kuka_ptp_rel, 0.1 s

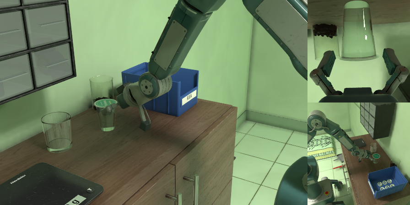R joints 10 41 109 0 -26 0, 657 -106 77, 82 -14 -56, 16 99 0, 70. Camera 77 693 489, 44 -81 -38, -88 -47 -2

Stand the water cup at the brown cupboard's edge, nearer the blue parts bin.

PTP_REL {A1 0.04, A2 1.23, A3 -1.68, A4 -0.10, A5 0.45, A6 0.07}
